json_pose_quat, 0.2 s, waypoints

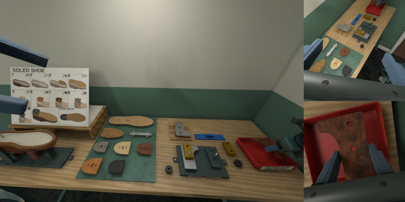R 554 -459 63, 42 7 -91, 21 -98 2, 52. L 245 237 466, 56 -61 -56, -81 -53 -23, 110. Base. Camera 117 18 531, 83 17 -54, 21 -98 0
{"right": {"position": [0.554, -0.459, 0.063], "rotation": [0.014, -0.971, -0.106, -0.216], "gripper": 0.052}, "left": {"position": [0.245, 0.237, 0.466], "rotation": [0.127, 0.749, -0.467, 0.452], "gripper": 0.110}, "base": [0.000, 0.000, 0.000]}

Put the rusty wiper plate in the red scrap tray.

{"right": {"position": [0.553, -0.458, 0.056], "rotation": [0.014, -0.970, -0.106, -0.217], "gripper": 0.042}, "left": {"position": [0.244, 0.238, 0.466]}}
